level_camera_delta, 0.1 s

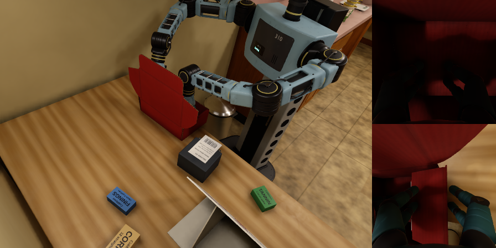R -70 682 880, -9 89 -45, -72 25 65, 56, tips 18 -36 131, 19 36 131, -19 36 131, -19 -42 131. L 69 743 798, -2 100 -3, -75 0 66, 37, tips 19 26 131, 19 -27 131, -19 -27 131, -19 27 131. Base. Camera 1541, 8 70 71, 99 -11 0

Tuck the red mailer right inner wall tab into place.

R493508488499503522501t500500500i500501500m500500500r500501501 L500510499499500501500t500499500i500500500m500500501r500502501 B500500500
